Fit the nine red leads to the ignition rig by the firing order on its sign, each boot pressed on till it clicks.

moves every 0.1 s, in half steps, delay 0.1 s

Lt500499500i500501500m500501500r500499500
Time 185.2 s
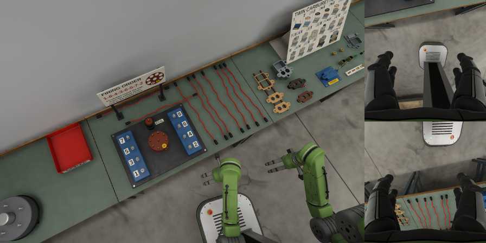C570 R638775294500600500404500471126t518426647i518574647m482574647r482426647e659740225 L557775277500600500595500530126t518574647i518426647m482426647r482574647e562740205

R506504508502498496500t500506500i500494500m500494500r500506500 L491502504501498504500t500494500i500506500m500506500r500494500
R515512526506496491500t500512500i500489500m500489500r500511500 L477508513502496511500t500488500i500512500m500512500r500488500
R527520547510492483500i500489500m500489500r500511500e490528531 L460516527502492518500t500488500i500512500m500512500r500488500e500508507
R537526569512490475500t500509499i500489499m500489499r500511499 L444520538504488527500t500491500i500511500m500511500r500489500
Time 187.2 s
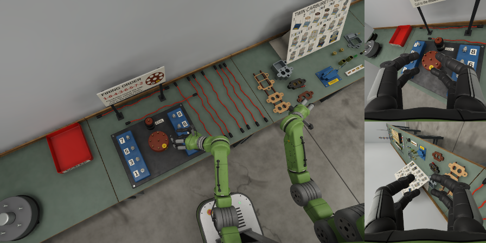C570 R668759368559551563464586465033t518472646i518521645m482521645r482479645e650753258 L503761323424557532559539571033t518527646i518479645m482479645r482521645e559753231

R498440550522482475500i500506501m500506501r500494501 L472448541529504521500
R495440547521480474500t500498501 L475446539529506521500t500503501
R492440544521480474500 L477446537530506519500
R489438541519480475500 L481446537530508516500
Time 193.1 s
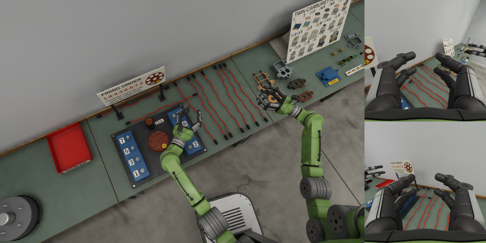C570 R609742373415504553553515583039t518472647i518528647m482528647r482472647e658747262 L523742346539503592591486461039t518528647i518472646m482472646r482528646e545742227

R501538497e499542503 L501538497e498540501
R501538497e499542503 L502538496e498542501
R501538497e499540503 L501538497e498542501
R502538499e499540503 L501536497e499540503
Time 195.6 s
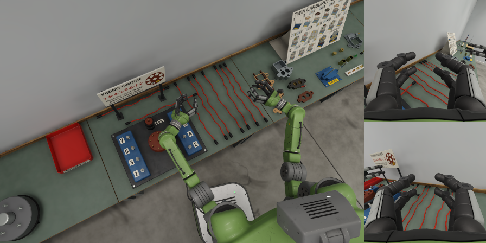C570 R608768396419504559558515580039t518472647i518528647m482528647r482472647e652775281 L521768376545504589588485456039t518528647i518472646m482472646r482528646e536769253

hold
R503494493
hold
hold
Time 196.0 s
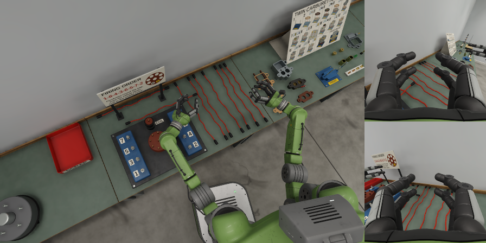C570 R610766394419503559558514580039t518472647i518528647m482528647r482472647e651775282 L522766373545503589588486455039t518528647i518472646m482472646r482528646e536769253

hold
hold
hold
hold
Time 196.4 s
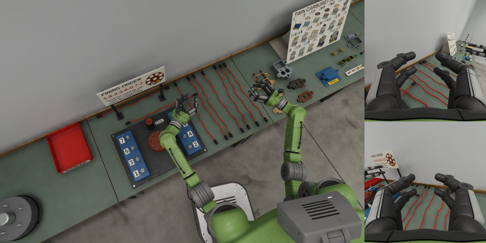C570 R609767396419504559559515580039t518472647i518528647m482528647r482472647e651775282 L522767375545504589588486456039t518528647i518472646m482472646r482528646e536769254

hold
R511512495489500488500
R523526491480502477500e504498499 Le499498503
R530530487476504472500e504500499
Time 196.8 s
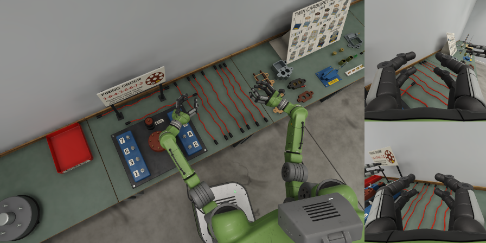C570 R611769395420512558559515579039t518472647i518528647m482528647r482472647e651774282 L522767374545504589588486456039t518528647i518472646m482472646r482528646e536769254

R531530486476504472500e503498505 Le498498501
R531528486478502471500e504494509
R530530487476502472500e503496515 Le498500501
R528530488475504471500e501494516
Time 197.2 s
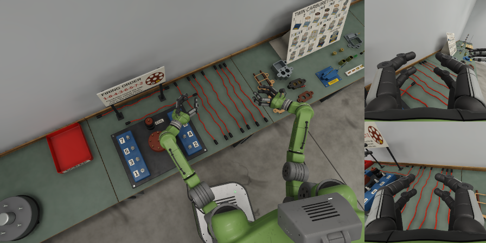C570 R618777392426538556565516575039t518472647i518528647m482528647r482472647e652774283 L522767374545504589588486456039t518528647i518472646m482472646r482528646e536769254

R528530488475504471500e502494521 Le498498501
R528528488476502472500e500494522
R528528488476502472500e499490523
R528530488476504472500e496486522 L501498497
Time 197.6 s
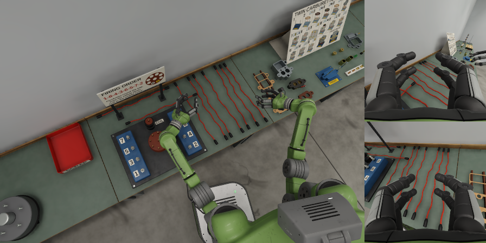C570 R625785389438562548570515570039t518472647i518528647m482528647r482472647e653773286 L522767374545504589588486456039t518528647i518472646m482472646r482528646e536768254

R527530489476504472500e497484524
R527530489476502472500
R528530488476502472500
R528530488478504471500
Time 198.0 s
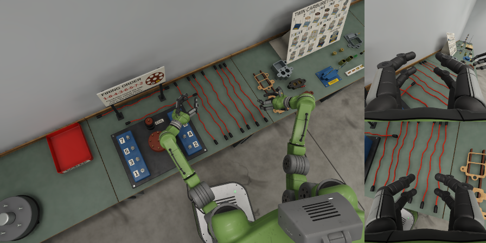C570 R631792387454581537574512566039t518472647i518528647m482528647r482472647e652769291 L522767374545504589588486456039t518528647i518472646m482472646r482528646e536768254

R527532489477504470500
R525532488475502471500
R525532488476502472500
R527532489476504472500
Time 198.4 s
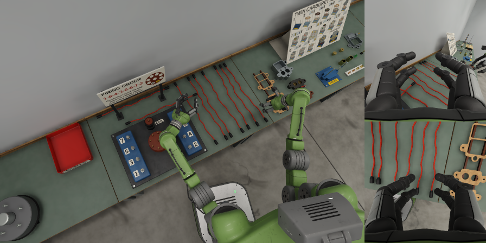C570 R638800384474594521578507562039t518472647i518528647m482528647r482472647e650765296 L522767374545504589588486456039t518528647i518472646m482472646r482528646e536768254

R527532489478504474500
R525538490480502475500
R520546491483502478500
R514548493487502485500
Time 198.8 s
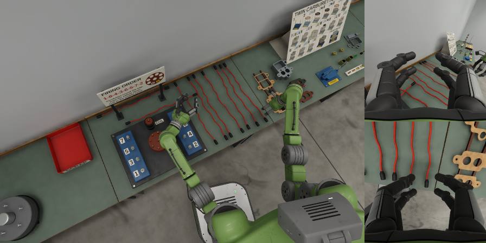C570 R644809382493600506580502560039t518472647i518528647m482528647r482472647e648762302 L522767374545504589588486456039t518528647i518472646m482472646r482528646e536768254

R510544493493502490500
R505536497497500495500
R503526498
R501514497502500499500
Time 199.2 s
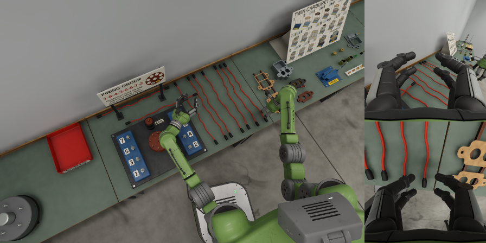C570 R646818381499600500581501559039t518472647i518528647m482528647r482472647e647764304 L522767374545504589588486456039t518528647i518472646m482472646r482528646e536768254

hold
R499500498500500500500
hold
hold
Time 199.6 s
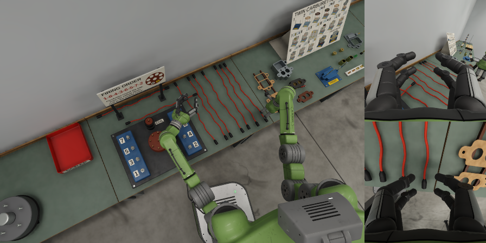C570 R646820381500600500581500559039t518472647i518528647m482528647r482472647e647765304 L522767374545504589588486456039t518528647i518472646m482472646r482528646e536768254

hold
R501522497500506500500t500505500i500495500m500495500r500505500
R498548497500510500500
R498554497500510500500t500505500i500495500m500495500r500505500
R499544496502508499500t500504500i500495500m500495500r500505500
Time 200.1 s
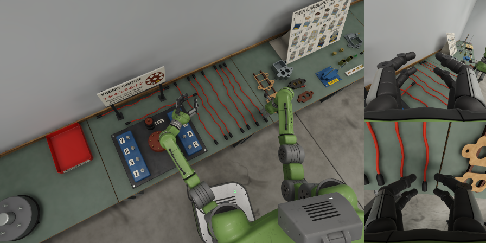C570 R646825381500600500583500556033t518476647i518525647m482525647r482475647e647768304 L522767374545504589588486456039t518528647i518472646m482472646r482528646e536768254

R499536496t500506499i500492498m500492498r500508498
R499528496t500502500i500498500m500498500r500502500
R501516497t500504500i500496500m500496500r500504500
R502510499t500504501i500497501m500497501r500503501
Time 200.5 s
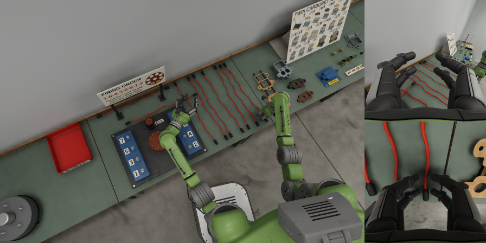C570 R646834381500600500585500553021t518481646i518518646m482518646r482482646e647772303 L522767374545504589588486456039t518528647i518472646m482472646r482528646e536768254

hold
Rt500505500i500496500m500496500r500504500
Rt500506500i500495500m500495500r500505500
Rt500506500i500495500m500495500r500505500
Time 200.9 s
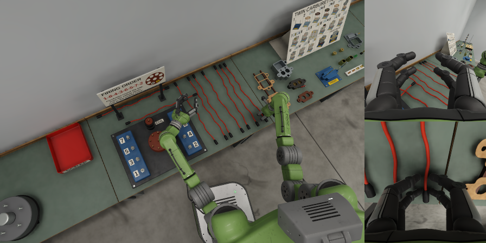C570 R645834381500600500585500553015t518484647i518515647m482516647r482484647e647772303 L522767374545504589588486456039t518528647i518472646m482472646r482528646e536768254

Rt500505500i500495500m500495500r500505500
R501504497t500506500i500495500m500501500r500499500
Rt500506500i500495500
R501504497t500506499i500494499r500500499
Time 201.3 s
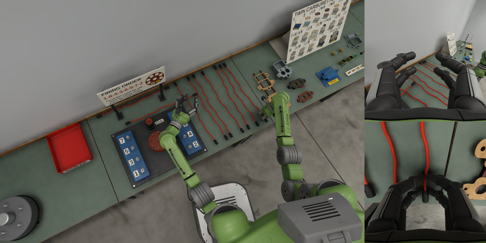C570 R646834381500600500585500553005t518490647i518511647m482513647r482486647e647772303 L522767374545504589588486456039t518528647i518472646m482472646r482528646e536768254

Rt500508499i500493499
Rt500508496i500489496m500490497r500509497
Rt500517491i500477488m500478490r500521491
Rt500525485i500466479m500468482r500531483
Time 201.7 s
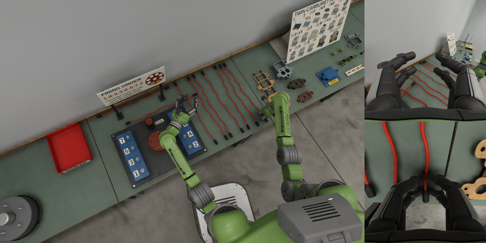C570 R645834381500600501585500553003t518492649i518511648m482514647r482487646e647772303 L522767374545504589588486456039t518528647i518472646m482472646r482528646e536768254

Rt500526485i500465479m500468482r500531483
hold
R503500498
R503474498501500502500
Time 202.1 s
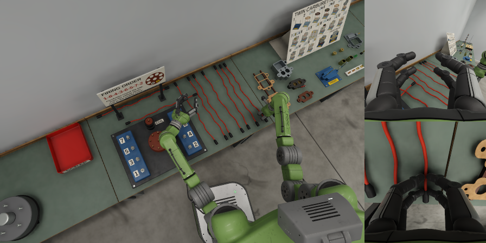C570 R645834381500600501585500553002t518492648i518510647m482512646r482490645e647772303 L522767374545504589588486456039t518528647i518472646m482472646r482528646e536768254

R503444501503498505500
R502424503507494510500t500520489i500473485m500476488r500521489
R503416505512490514500t500514494i500482492m500485494r500513495
R505412507515488519500
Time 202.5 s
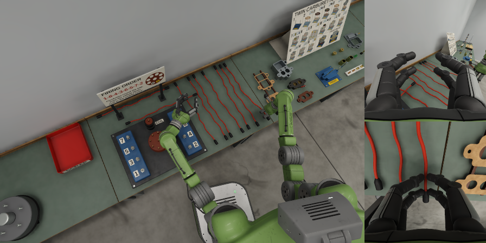C570 R646824382496600503584501555002t518492648i518510648m482512646r482490645e648768302 L522767375545504589588486456039t518528647i518472646m482472646r482528646e536768254

R507410510517484522500t500517492i500478489m500481491r500516492
R508408512520484523500t500519490i500475487m500478489r500520490
R506408513521484524500t500521489i500472485m500475487r500523488e523476499
R506408513520482525500t500523487i500469482m500472485r500525486e526478506
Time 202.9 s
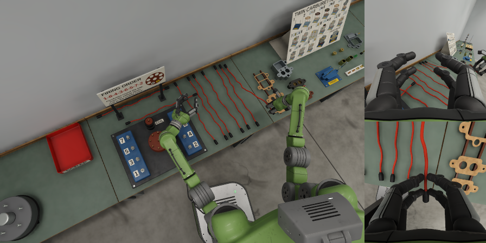C570 R646805384480597516577505564003t518492648i518510648m482512646r482490646e652762299 L522767374545504589588486456039t518528647i518472646m482472646r482528646e536768254

R506406513520482525500t500525486i500467480m500470483r500528484
R506408513520484525500t500526485i500465479m500468482r500529483
R506410513521484524500
R506408513521484524500m500469482
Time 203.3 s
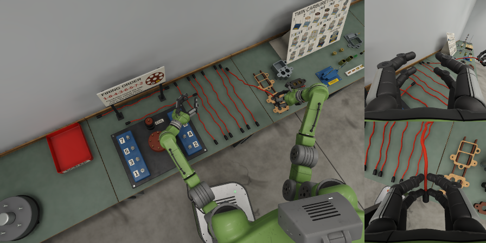C570 R647784388460588526566508574002t518492648i518510648m482512646r482490645e658756300 L522767374545504589588486456039t518528647i518472646m482472646r482528646e536768254

R506408513520484525500
R506408513520482525500
R506410513521482524500 L506502498e501508502
R505410514522484526500 L539518497502506503500
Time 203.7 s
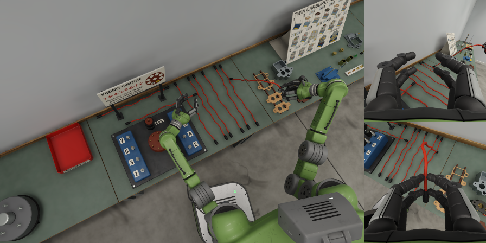C570 R648764391441574532554507584002t518492648i518510648m482511646r482490645e664748303 L522767374545504589588486456039t518528647i518472646m482472646r482528646e536768254

R503410512521484524500 L574536498502512506500
R496410508517484522500 L590542497503514508500
R486408505516486520500 L591544496503514508500
R474408498511488517500 L590544497503514508500
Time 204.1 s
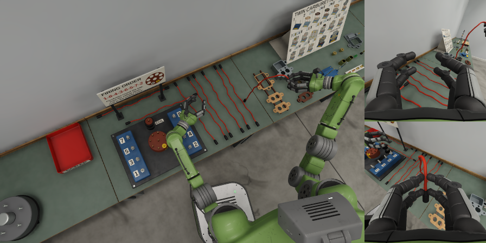C570 R648743395425557534542502591002t518492648i518510648m482512646r482490645e669739308 L536773374551505586586490449039t518528647i518472646m482472646r482528646e540772252

R464410493509490513500 L590544497501514509500
R454410490505490511500 L587544496500514507500
R451412488504490509500 L584542496502514506500
R455422487503492508500 L574536495502512506500
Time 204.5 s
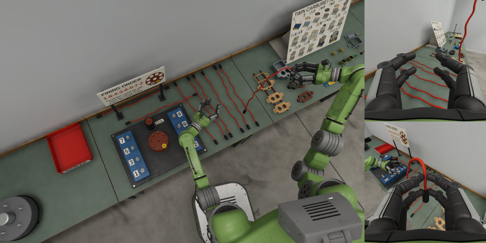C570 R641723394416546530534500594002t518492648i518510648m482512646r482490645e669729311 L556784374559507580580496441039t518528647i518472646m482472646r482528646e545776251

R462434490503494508500 L563530496502510506500
R473454492502496506500 L544522497502508503500
R483472492502498503500 L528512498501506502500
R491484494501498502500 L513506498
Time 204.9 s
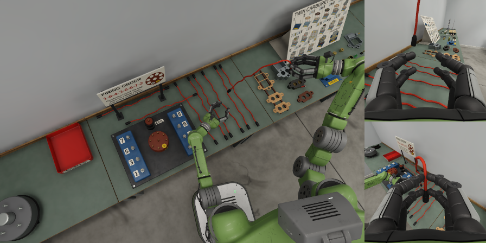C570 R632709392413541526529500596002t518492648i518510648m482511646r482490645e667722312 L570791374565509576576500435039t518528647i518472646m482472646r482528646e547778251

R495492496e499494503 Le501540502
hold
hold
hold
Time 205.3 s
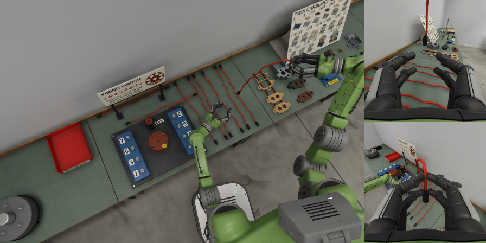C570 R631707392412541526528500596002t518492648i518510648m482512646r482490645e666721312 L572792374566509575575500434039t518528647i518472646m482472646r482528646e547784251

hold
hold
hold
hold
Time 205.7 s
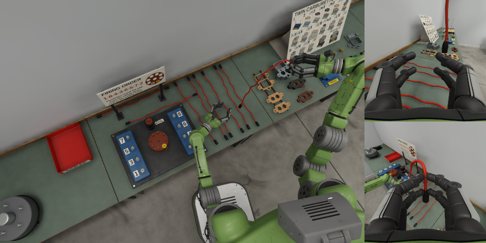C570 R631707392412541526528500596002t518492648i518510648m482512646r482490645e666721312 L572792374566509575575500434039t518528647i518472646m482472646r482528646e547784251

hold
hold
R498498497 L498498497
hold
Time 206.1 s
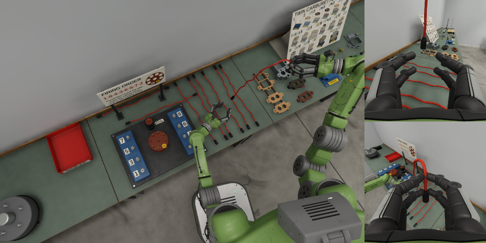C570 R631707392412541526528500596002t518492648i518510648m482512646r482490645e666721312 L572792374566509575575500434039t518528647i518472646m482472646r482528646e547784251

hold
hold
hold
hold
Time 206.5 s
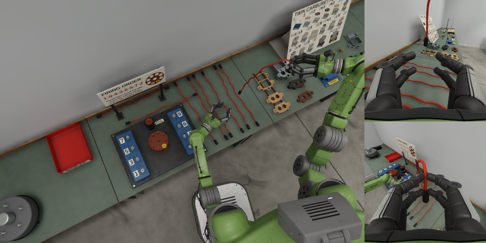C570 R631707392412541526528500596002t518492648i518510648m482512646r482490645e666721312 L572792374566509575575500434039t518528647i518472646m482472646r482528646e547784251

hold
hold
hold
hold
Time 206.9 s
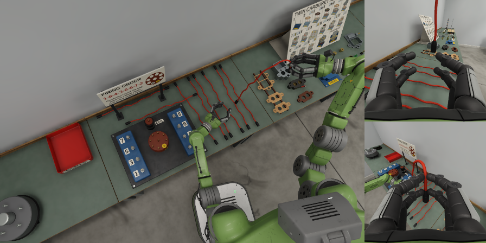C570 R631707392412541526528500596002t518492648i518510648m482512646r482490645e666721312 L572792374566509575575500434039t518528647i518472646m482472646r482528646e547784251

hold
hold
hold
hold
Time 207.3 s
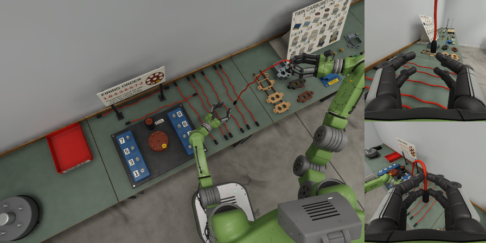C570 R631707392412541526528500596002t518492648i518510648m482512646r482490645e666721312 L572792374566509575575500434039t518528647i518472646m482472646r482528646e547784251

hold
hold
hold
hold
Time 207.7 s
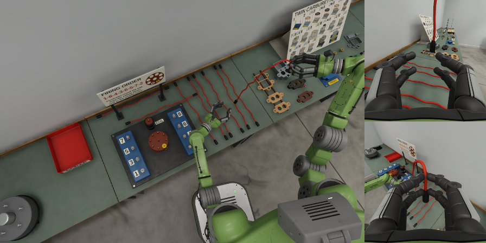C570 R631707392412541526528500596002t518492648i518510648m482512646r482490645e666721312 L572792374566509575575500434039t518528647i518472646m482472646r482528646e547784251

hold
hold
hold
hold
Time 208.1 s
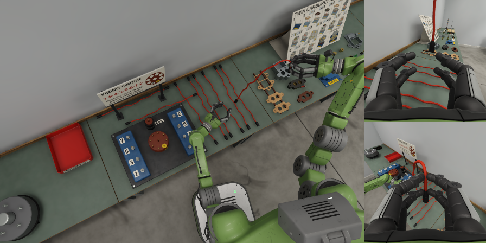C570 R631707392412541526528500596002t518492648i518510648m482512646r482490645e666721312 L572792374566509575575500434039t518528647i518472646m482472646r482528646e547784251

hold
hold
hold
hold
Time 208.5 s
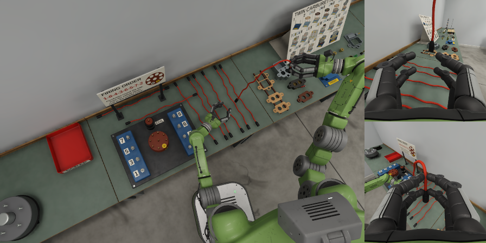C570 R631707392412541526528500596002t518492648i518510648m482512646r482490645e666721312 L572792374566509575575500434039t518528647i518472646m482472646r482528646e547784251

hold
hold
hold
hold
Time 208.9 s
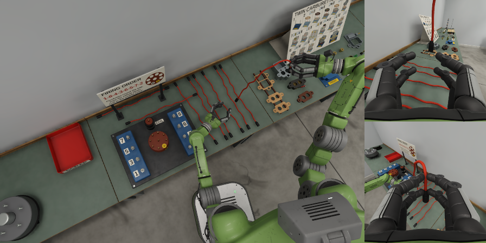C570 R631707392412541526528500596002t518492648i518510648m482512646r482490645e666721312 L572792374566509575575500434039t518528647i518472646m482472646r482528646e547784251

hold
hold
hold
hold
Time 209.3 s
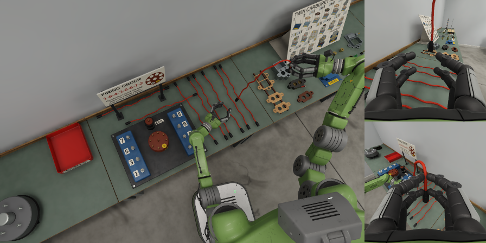C570 R631707392412541526528500596002t518492648i518510648m482512646r482490645e666721312 L572792374566509575575500434039t518528647i518472646m482472646r482528646e547784251

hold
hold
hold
L525480515499500506500t500499500
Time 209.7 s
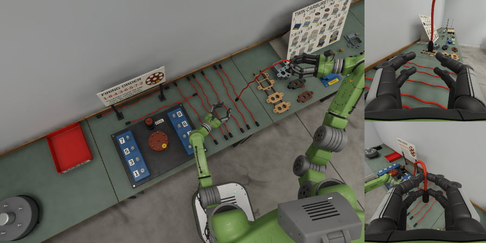C570 R631707392412541526528500596002t518492648i518510648m482512646r482490645e666721312 L572792374566509575575500434039t518528647i518472646m482472646r482528646e547784251

L550460531495502511500t500494498i500509498m500509498r500491498
L554454533495500511500t500498500i500502500m500502500r500498500
L546462529495500511500t500495499i500507499m500507499r500493499
L537470523t500488497i500516495m500516495r500484495
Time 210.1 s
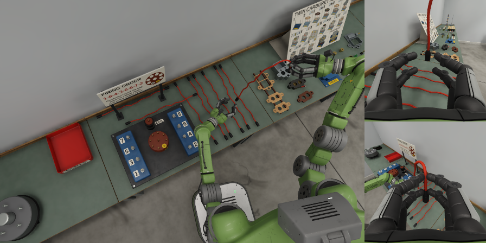C570 R631707392412541526528500596002t518492648i518510648m482512646r482490645e666721312 L581786379566515574575503433031t518524646i518477645m482477645r482523645e549780256

R497498495 L525478515498500504500t500498500i500503500m500503500r500497500
L513488505t500503502i500495502m500495502r500505502
L506494501t500507502i500490503m500490503r500510503
hold
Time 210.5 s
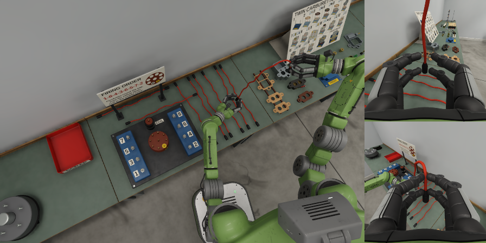C570 R631707392412541526528500596002t518492648i518510648m482512646r482490645e666721312 L587781383565519573574504433022t518520646i518482645m482482645r482518645e550777260

L499498498t500501500
hold
hold
L503502505505500494500t500498500i500502500m500502500r500498500
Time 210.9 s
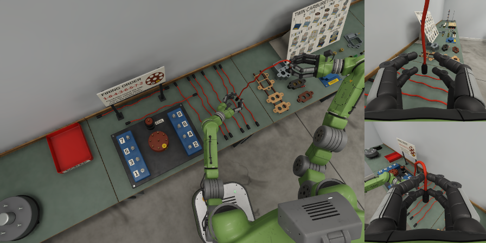C570 R631707392412541526528500596002t518492648i518510648m482512646r482490645e666721312 L587781384565519574574504433032t518524647i518476646m482476646r482524646e550776260

L509506513511500488500t500495500i500504500m500504500r500496500
L510508515512500489500
L507504510507498493500t500495500i500504500m500504500r500496500
L505500507504498495500t500495500i500504500m500504500r500496500
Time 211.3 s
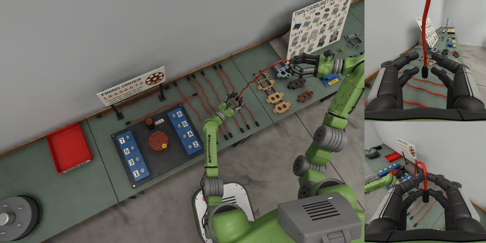C570 R631707392412541526528500596002t518492648i518510648m482512646r482490645e666721312 L589782387566509574574504433024t518519646i518479646m482479646r482521646e551779262

L504500502t500495500i500504500m500504500r500496500
Lt500495500i500504500m500504500r500496500
Lt500495500i500504500m500504500r500496500
Lt500495500i500504500m500504500r500496500
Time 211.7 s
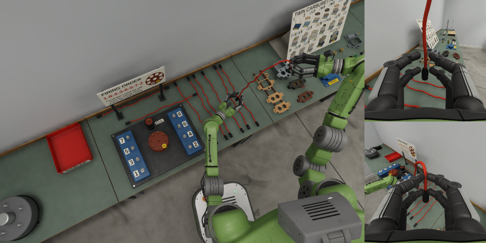C570 R631707392412541526528500596002t518492648i518510648m482512646r482490645e666721312 L590783388566508575575503434014t518513646i518484646m482484646r482516646e551780263

Lt500495500i500504500m500504500r500496500
Lt500495500i500504500m500504500r500496500
Lt500495500i500504500m500500501r500500501
Lt500495500i500505500m500500499r500501500
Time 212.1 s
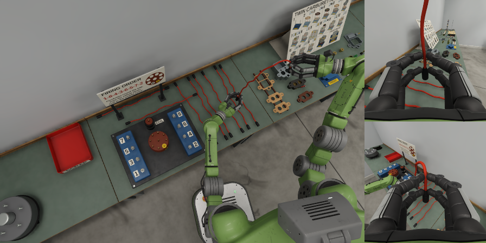C570 R631707392412541526528500596002t518492648i518510648m482512646r482490645e666721312 L590783388566508575575503434005t518508647i518487647m482486647r482513647e551780263

Lt500494500i500506500
Lt500493499i500507499m500500499
Lt500497499i500508499
Lt500489494i500515493m500511496r500488495
